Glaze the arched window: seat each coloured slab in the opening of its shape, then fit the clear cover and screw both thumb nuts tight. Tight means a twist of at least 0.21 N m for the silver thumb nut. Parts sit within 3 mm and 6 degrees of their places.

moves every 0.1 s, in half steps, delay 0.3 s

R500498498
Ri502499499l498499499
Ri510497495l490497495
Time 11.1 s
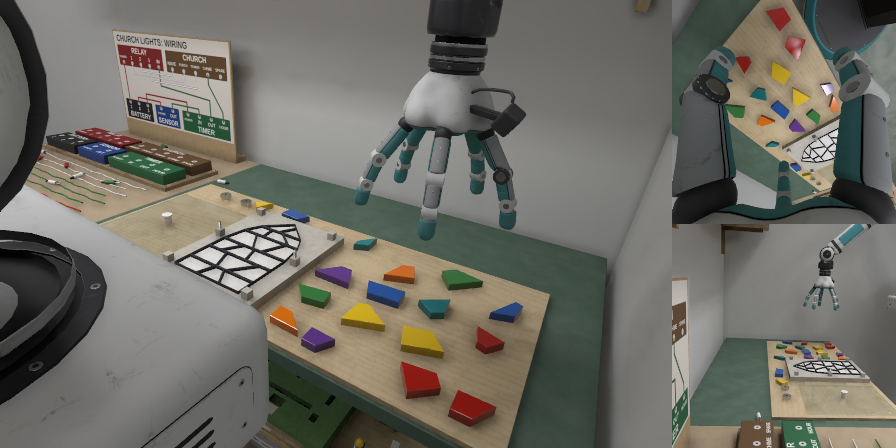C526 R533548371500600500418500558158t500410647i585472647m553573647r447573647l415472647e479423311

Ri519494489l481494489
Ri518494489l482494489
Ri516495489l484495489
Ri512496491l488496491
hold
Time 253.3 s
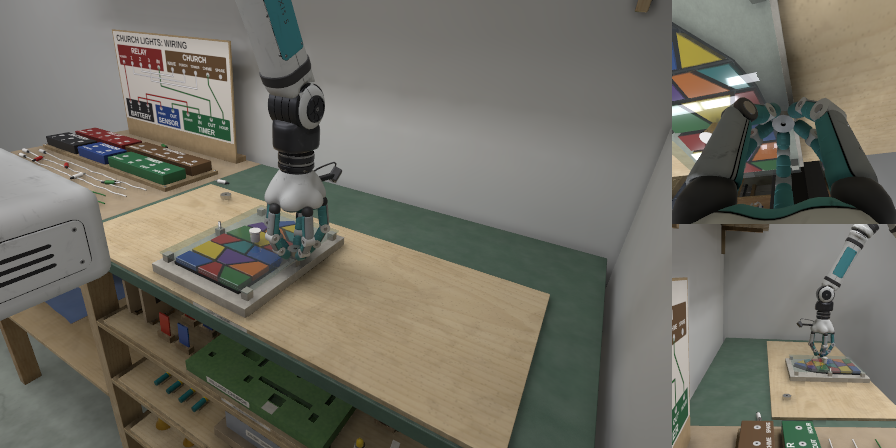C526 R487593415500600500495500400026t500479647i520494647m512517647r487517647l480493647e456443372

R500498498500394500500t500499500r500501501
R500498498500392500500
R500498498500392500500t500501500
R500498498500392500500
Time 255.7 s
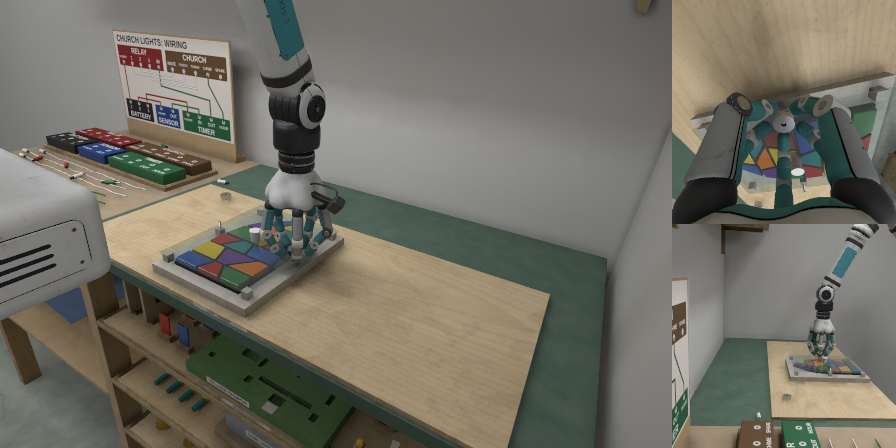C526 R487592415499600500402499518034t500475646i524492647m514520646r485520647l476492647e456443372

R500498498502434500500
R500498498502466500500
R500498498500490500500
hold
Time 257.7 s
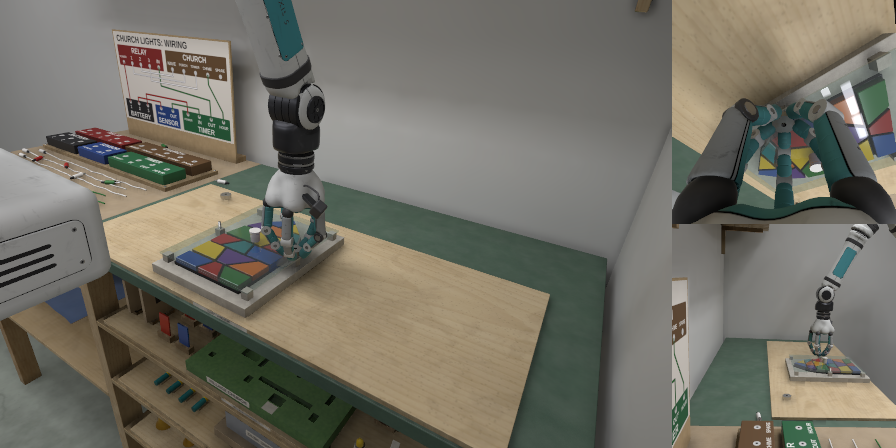C526 R487593415500600500418500557022t500482646i518494647m511514646r489516646l481496647e456443372

R502498496500608500500
R502498496500608500500
R502498496500606500500
R502498496500606500500
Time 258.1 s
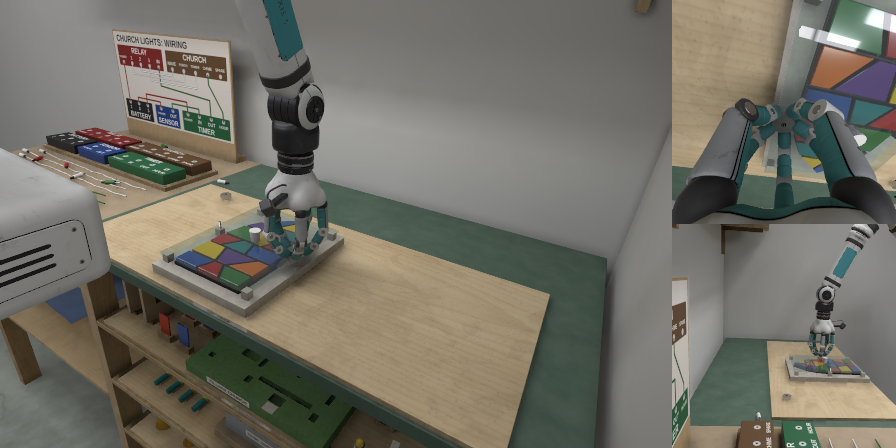C526 R487593415500600500483500598022t500482646i518494647m511515646r489516647l481496647e456443372

R502498496500608500500i489505493m492492494l514501493
R500498496500608500500
R500498496500606500500
R502498496500606500500
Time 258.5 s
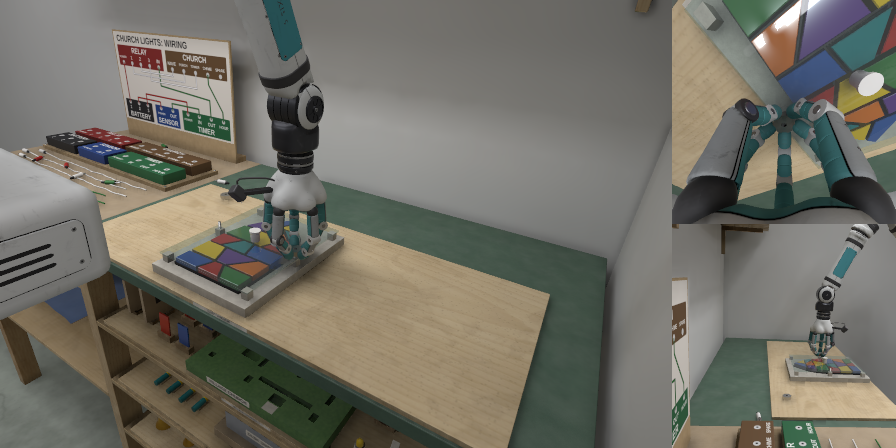C526 R487593415500600500550500587022t500482646i518494647m511515646r489516646l482496647e456443372

R502498496500606500500
R500498496500608500500
R500498496500608500500
R500498496500606498500
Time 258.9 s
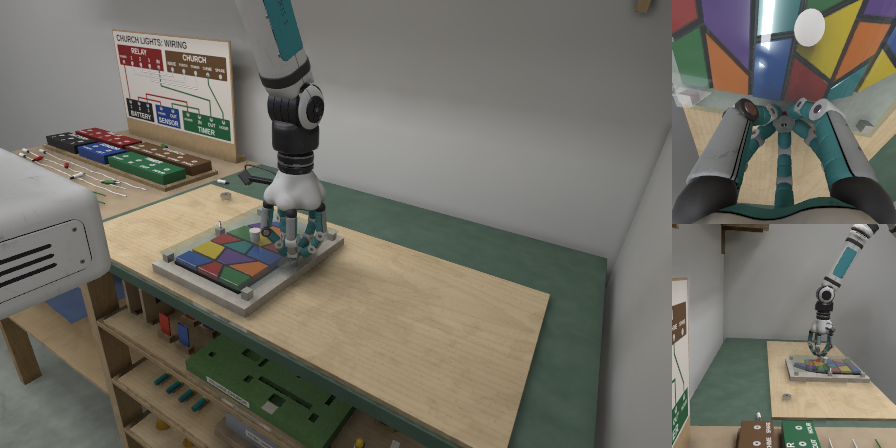C526 R487593415500600500599500515022t500482647i519494646m511515646r489516646l482495647e456443372

R500498496500606498500t500509495i488505494m491492494r507490494l513501493
R500498496500606500500
R500498496500608500500
R500498496500608500500
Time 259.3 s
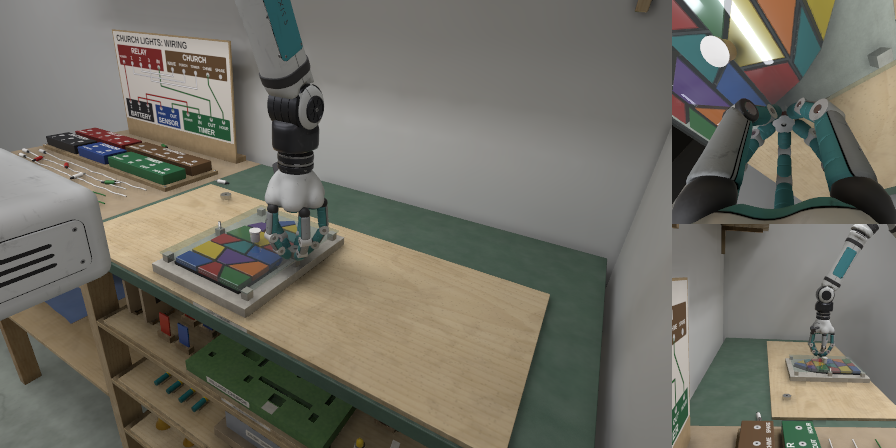C526 R487593415500600499580499440022t500482647i519494646m511515646r489516646l482495647e456443372

R500498496500606500500
R500498496500598500500
R500498496500586500500
R500498496500560500500
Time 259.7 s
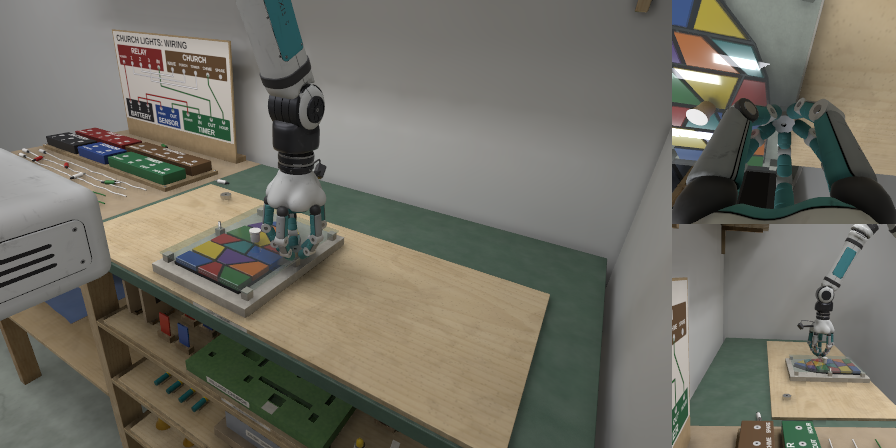C526 R487593415500600499513499401022t500482646i518494646m511515646r489516646l482495647e456443372

R500498496500526500500
hold
R500498496500500500500
Rt501510495i489505494m493493495r508491494
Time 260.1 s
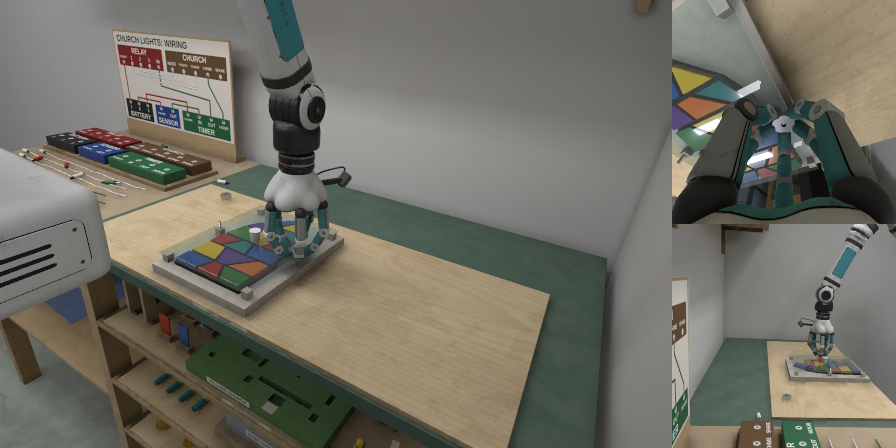C526 R487593415499600500462499407022t500482646i518494646m511515646r489516646l482495647e456443372

R500498496500496500500t500505498i495502498m496496498r504496498l506501498
R500498496500490500500t500499500i500500501m500500501r500499500l500500501
R500498496500482500500i501500500m500501500r499500500l499500500
R500498496500472500500m500501499r500501499
R500500498500452500500t500500499i501500499m501501499r500501499l499500499
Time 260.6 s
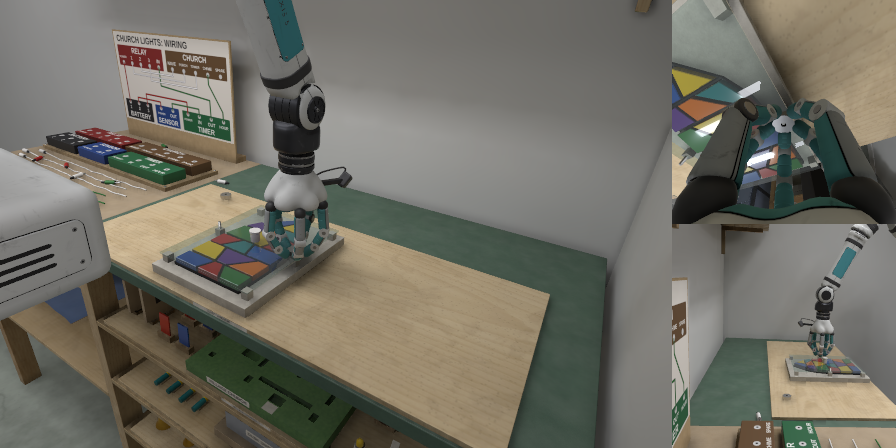C526 R487593415500600500461499408022t500481647i519494647m511515646r489517647l481495647e456443372

R500498498500428500500t500499499i501499499r500502499l499500499
R500498498500408500500t500497499i504499500m503503500r498503500l496499499
R500498498500398500500t500497499i503499500
R500498498502394500500t500498500
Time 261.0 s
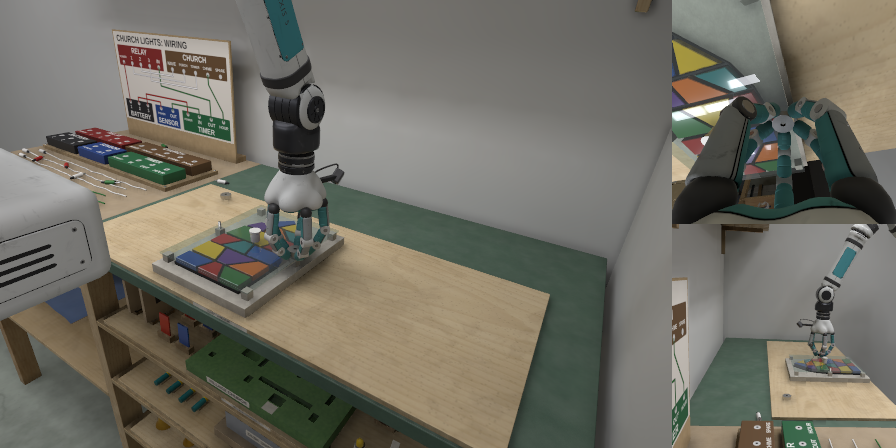C526 R487593415500600499489499401026t500478647i520494647m512516646r488517646l479494647e456443372

R500498498502392500500l499499500
R502498498500392500500m500501500r499500500
R500498498500392500500
R500498498500392500500m500501500
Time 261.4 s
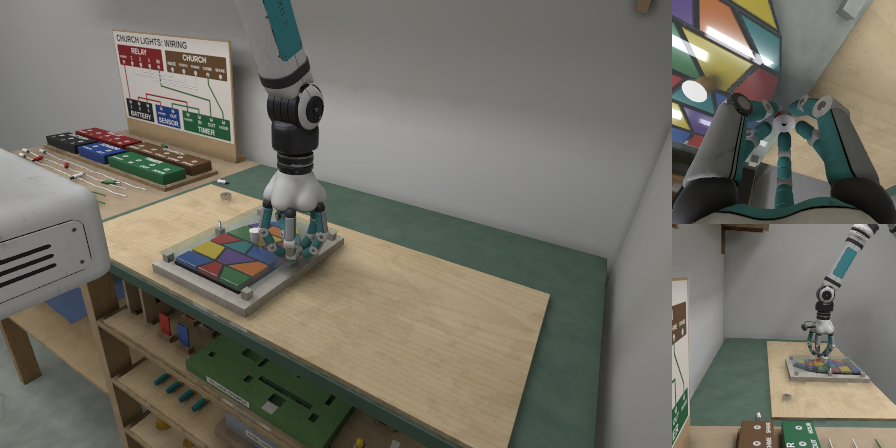C526 R487593415500600500552499414032t500476646i523493646m514518646r486520646l476493646e456443372

R500498498500392500500m501501500
R500498498500394500500i501500500m501501500
R500498498500396500500m500500501
R500498496500398500500m500500501
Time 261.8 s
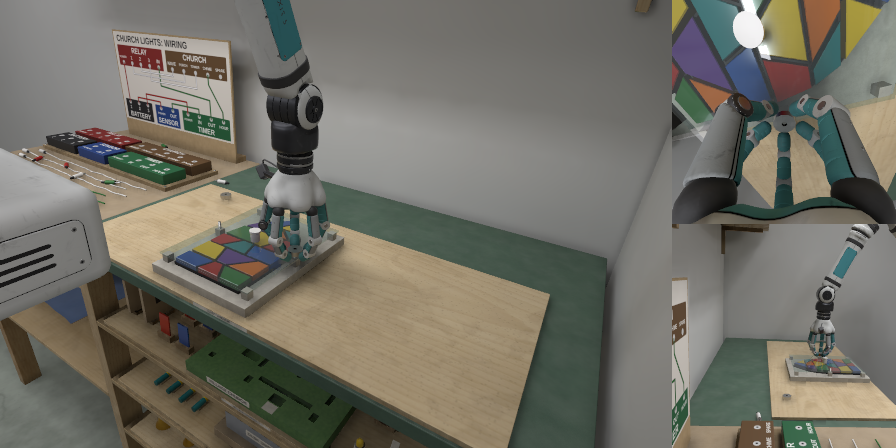C526 R487593415501600500599499488033t500475646i523493646m514519646r486520646l476493646e456443372

R502498496500398500500
R502498498500398500500
R500500498500398500500
R500500498500396500500
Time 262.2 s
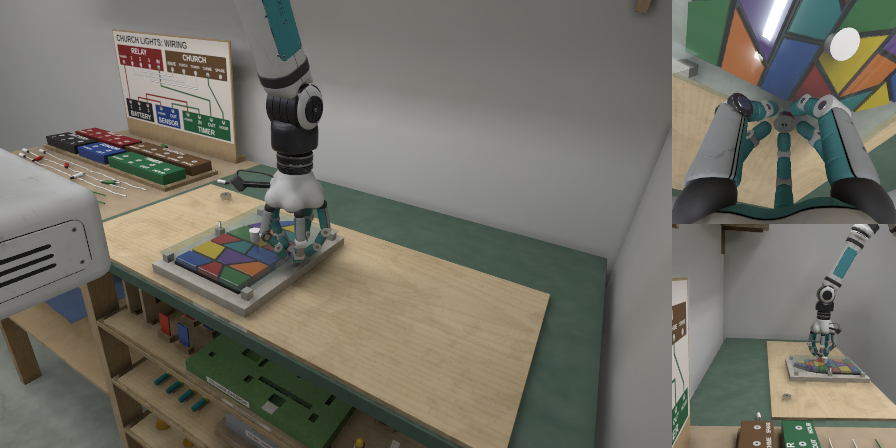C526 R487593415501600500579499561033t500475646i524493646m515520647r486520646l476493646e456443372

R500498498500396500500
R500498498500398500500
R500498496500398500500
R500498496500398500500
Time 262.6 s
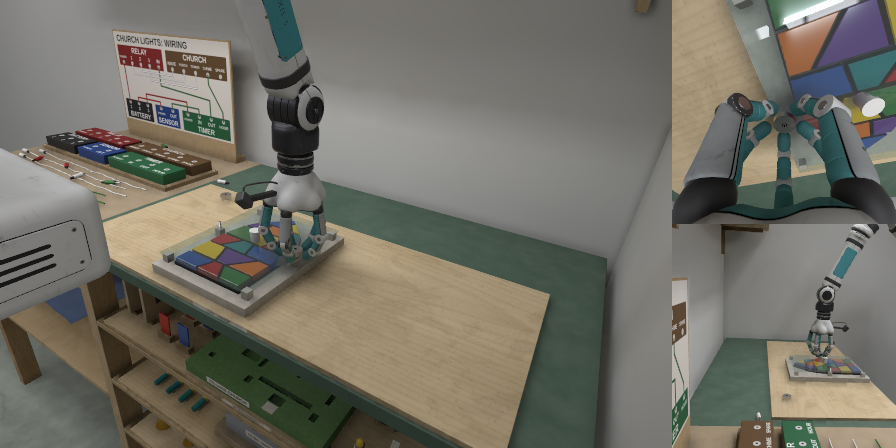C526 R487593415500600501514499599033t500475646i524493646m515520647r486520646l476493646e456443372

R500498498500398500500
R500498498500396500500
R500498498500392500500
R502498498500392500500
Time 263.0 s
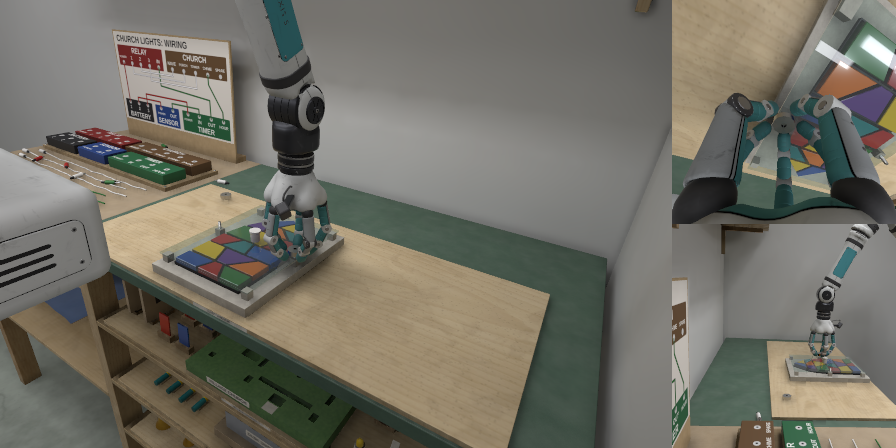C526 R487593415500600500442499582033t500475646i524493646m515520647r486520646l476493646e456443372

R502498498500392500500
R500498498500392500500
R500498498502394500500
R500498498502406500500
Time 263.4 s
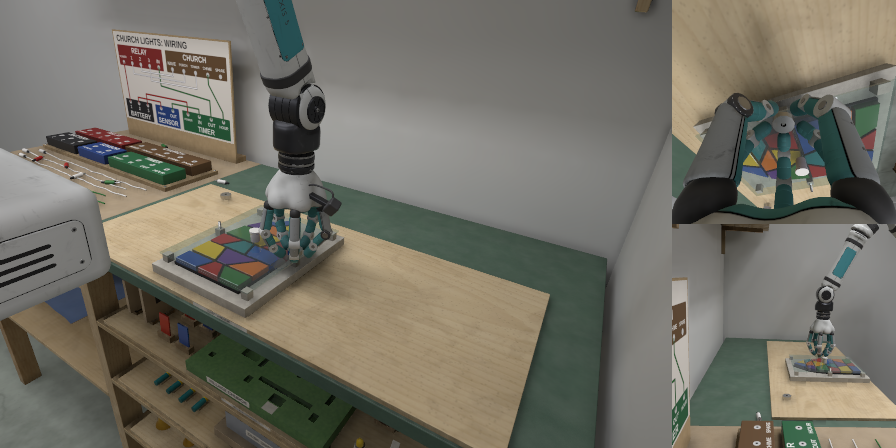C526 R487593415499600500401499516033t500475646i524493646m515520647r486520646l476493646e456443372

R500498496500422500500
R500498498500454500500
R500500498500484500500
hold
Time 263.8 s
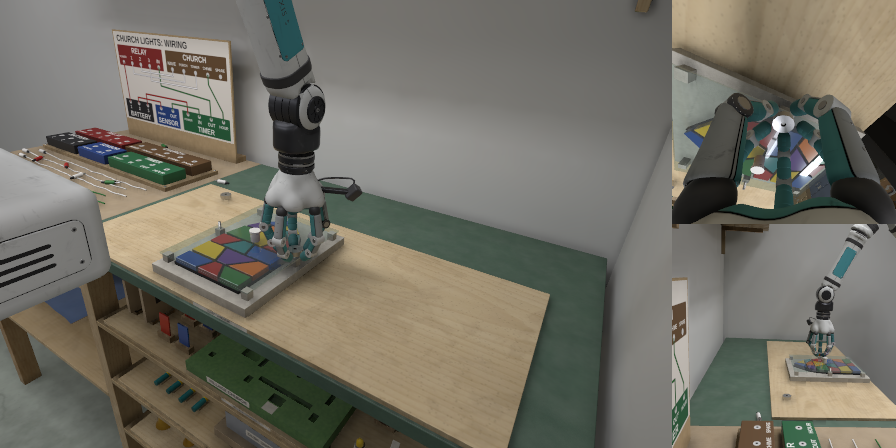C526 R487593415500600500416499445033t500475646i524493646m515520647r486520646l476493646e456443372

hold
R500498498502506500500i499500500m499499500r501499500l501500500
R500498498502510500500t500504500i496501500m497496500r503497500l504501500
R500498498500514500500t500508500i492502500m497496500r505494500l507502500
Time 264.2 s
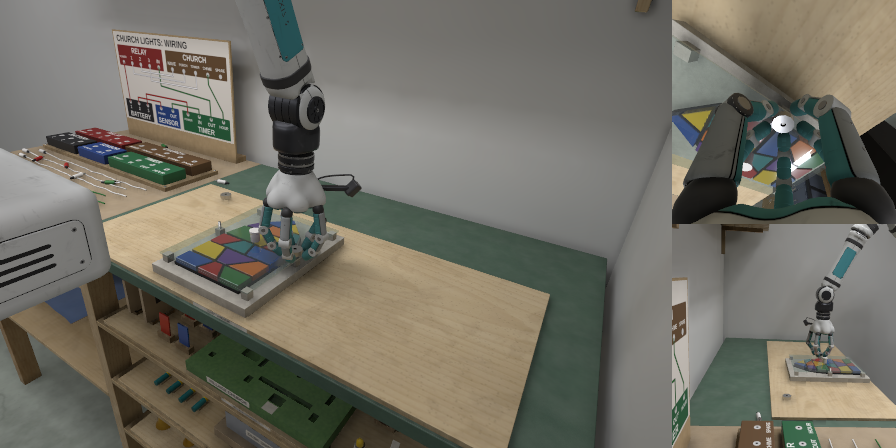C526 R487593415500600499425499434033t500475646i524493646m515520647r486520646l476493646e456443372

R502498498500518500500t500505500i495501500m497495499r503496500
R500498498500532500500t500499500i495501500m497495500r503496500
R500498496500550500500t500502499i498501499m499499499r501498499l501500499
R500498496500574500500t500506498i494503497m496496497r503494497l506501497
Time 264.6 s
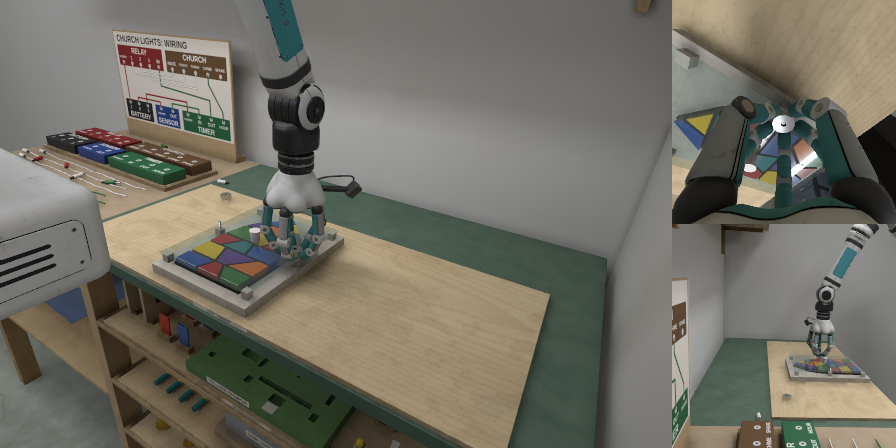C526 R487593415500600500419500441025t500480647i519494647m512517647r488517647l480494647e456443372

R502500498500594500500t500510496i490505494m494493494r505490494l510502494
R500498498500604500500t500510495i488506493m493491494r507488493l513503493
R500498498500606500500i489505494
R500498498500608500500r506488493
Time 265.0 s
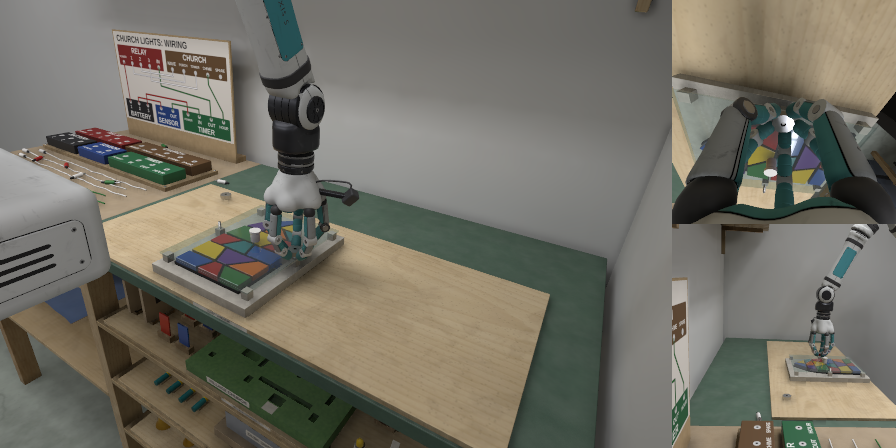C526 R487593415500600500402500481023t500480647i518493647m511515646r489517647l481494647e456443372

R500496498500608500500r506487493
R502496498500606500500t500508496
R502498498500606500500
R502498496500606500500
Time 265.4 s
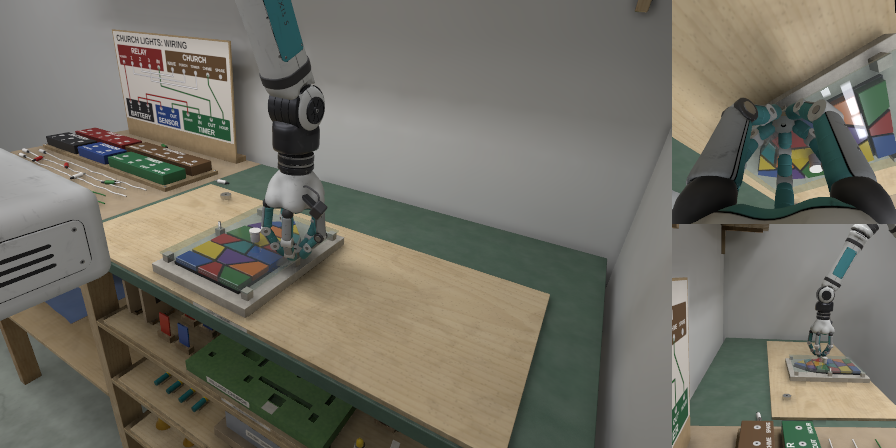C526 R487593415500600500418500557022t500481646i517494646m511515646r490517647l481495646e456443372

R502496496500606500500
R502496496500608500500
R502496496500608500500
R502496496500606500500
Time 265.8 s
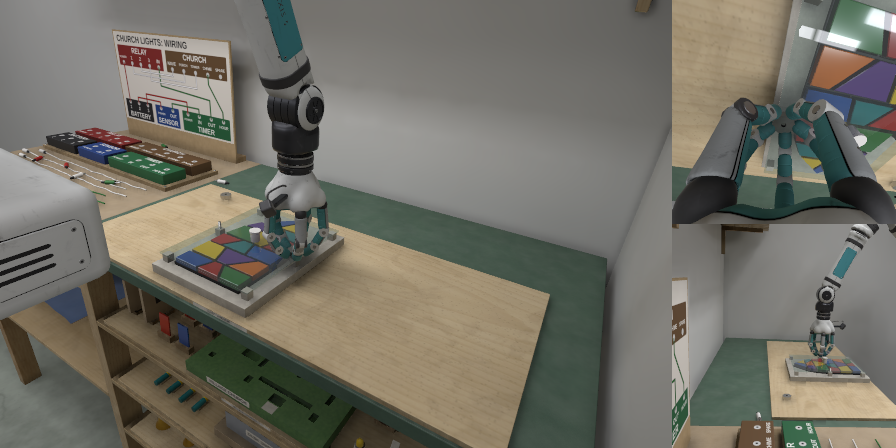C526 R486593415500600500482500598022t500481646i517494646m511515646r490517647l482495646e456443372

R502496496500606500500i489506494r505486493l512502494
R502496496500606500500
R500496496500606500500
R500496496500608500500
